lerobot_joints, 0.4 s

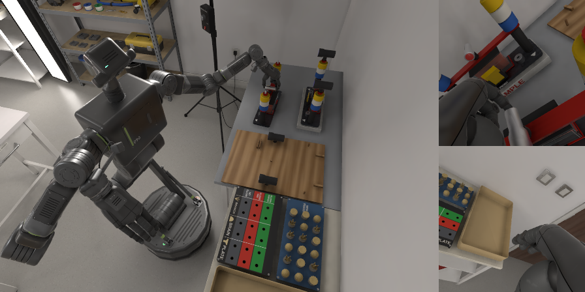R joints 98 64 -48 115 -95 109 -135, 380 -306 450, 0 0 -100, 100 0 0, 96, tips 15 -12 123, 21 106 124, 4 106 125, -13 107 122, -28 104 102. L joints 8 52 47 77 49 -88 -28, 333 702 158, 0 1 -100, -97 -22 0, 36, tips 13 -11 124, 14 -80 125, 6 -45 63, -11 -43 56, -22 -42 51. Torso joints 380. Base. Camera 743 -406 1126, -36 50 -79, 84 53 -5
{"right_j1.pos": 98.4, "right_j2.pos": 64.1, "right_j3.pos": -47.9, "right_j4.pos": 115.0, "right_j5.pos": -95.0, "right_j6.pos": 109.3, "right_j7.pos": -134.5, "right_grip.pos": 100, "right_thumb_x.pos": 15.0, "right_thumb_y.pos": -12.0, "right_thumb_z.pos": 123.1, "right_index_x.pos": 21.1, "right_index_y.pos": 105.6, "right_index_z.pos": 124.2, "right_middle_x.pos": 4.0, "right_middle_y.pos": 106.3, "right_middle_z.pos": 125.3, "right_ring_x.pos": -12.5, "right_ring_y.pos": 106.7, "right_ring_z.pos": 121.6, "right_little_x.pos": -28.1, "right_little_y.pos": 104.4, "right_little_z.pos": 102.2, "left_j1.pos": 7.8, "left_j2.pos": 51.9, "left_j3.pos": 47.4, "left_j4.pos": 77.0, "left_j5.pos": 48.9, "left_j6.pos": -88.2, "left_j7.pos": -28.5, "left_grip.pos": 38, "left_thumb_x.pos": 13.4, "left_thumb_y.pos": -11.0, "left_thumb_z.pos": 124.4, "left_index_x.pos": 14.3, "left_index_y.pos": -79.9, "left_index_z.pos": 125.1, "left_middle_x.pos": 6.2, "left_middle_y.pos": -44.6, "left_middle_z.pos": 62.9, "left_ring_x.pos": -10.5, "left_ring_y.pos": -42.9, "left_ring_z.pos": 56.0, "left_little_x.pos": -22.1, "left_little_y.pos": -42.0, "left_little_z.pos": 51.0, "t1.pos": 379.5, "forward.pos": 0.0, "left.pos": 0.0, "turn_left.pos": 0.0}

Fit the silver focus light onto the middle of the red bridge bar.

{"right_j1.pos": 98.4, "right_j2.pos": 64.0, "right_j3.pos": -47.9, "right_j4.pos": 115.0, "right_j5.pos": -95.0, "right_j6.pos": 109.3, "right_j7.pos": -134.5, "right_grip.pos": 100, "right_thumb_x.pos": 14.9, "right_thumb_y.pos": -12.0, "right_thumb_z.pos": 123.1, "right_index_x.pos": 21.1, "right_index_y.pos": 105.6, "right_index_z.pos": 124.3, "right_middle_x.pos": 3.9, "right_middle_y.pos": 106.3, "right_middle_z.pos": 125.3, "right_ring_x.pos": -12.6, "right_ring_y.pos": 106.7, "right_ring_z.pos": 121.6, "right_little_x.pos": -28.2, "right_little_y.pos": 104.3, "right_little_z.pos": 102.2, "left_j1.pos": 7.8, "left_j2.pos": 51.9, "left_j3.pos": 47.4, "left_j4.pos": 76.8, "left_j5.pos": 48.9, "left_j6.pos": -88.1, "left_j7.pos": -28.6, "left_grip.pos": 43, "left_thumb_x.pos": 12.8, "left_thumb_y.pos": -6.9, "left_thumb_z.pos": 124.4, "left_index_x.pos": 13.6, "left_index_y.pos": -82.8, "left_index_z.pos": 125.3, "left_middle_x.pos": 6.2, "left_middle_y.pos": -44.7, "left_middle_z.pos": 62.9, "left_ring_x.pos": -10.7, "left_ring_y.pos": -43.2, "left_ring_z.pos": 56.0, "left_little_x.pos": -21.4, "left_little_y.pos": -41.2, "left_little_z.pos": 51.6, "t1.pos": 379.5, "forward.pos": -0.1, "left.pos": 0.1, "turn_left.pos": 0.0}
